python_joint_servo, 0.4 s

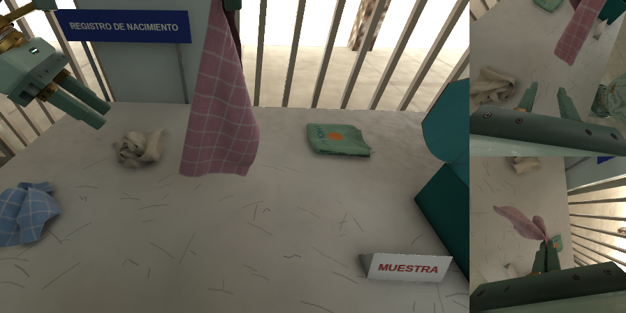R joints 160 -1 -108 68 -97 107 -60, 548 24 393, 50 -9 -86, 86 0 51, 2. L joints 117 65 -79 102 149 -96 -1, 531 250 232, 15 -56 -82, -95 -32 4, 40. Torso joints 187. Base. Head 3 42. Camera 221 5 426, 74 4 -67, 5 -100 0
right.servo_j([2.800, -0.024, -1.879, 1.190, -1.687, 1.859, -1.041])
right.gripper.move(0.002)
left.servo_j([2.044, 1.135, -1.378, 1.776, 2.598, -1.683, -0.014])
left.gripper.move(0.040)
torso.move(0.187)
base.move(0.000, 0.000, 0.000)
head.move(0.052, 0.734)

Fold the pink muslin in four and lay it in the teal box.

right.gripper.move(0.000)
